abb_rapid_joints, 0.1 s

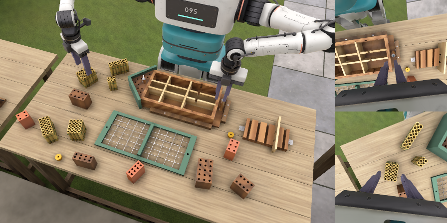R joints 105 91 -103 119 -89 92 -124, 338 -427 104, 0 0 -100, 47 88 0, 74. L joints 119 53 -115 134 102 -77 75, 322 196 128, 1 -1 -100, 0 100 -1, 21. Torso joints 390. Base. Camera 1034 201 1029, -53 -17 -83, -32 95 1
T_ROB_R: MoveAbsJ [104.5,90.9,-102.8,119.2,-89.4,91.7,-123.6], vmax, fine, tool0;
T_ROB_R: g_MoveTo 73.7;
T_ROB_L: MoveAbsJ [119.4,53.2,-114.8,134.0,101.9,-77.2,75.5], vmax, fine, tool0;
T_ROB_L: g_MoveTo 20.9;
Set_torso [390.4];
Set_base [0.0,0.0,0.0];

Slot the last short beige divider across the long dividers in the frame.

T_ROB_R: MoveAbsJ [104.6,90.8,-102.8,119.2,-89.4,91.9,-123.5], vmax, fine, tool0;
T_ROB_L: MoveAbsJ [121.3,64.8,-117.7,132.4,99.9,-82.1,63.6], vmax, fine, tool0;
Set_torso [389.6];
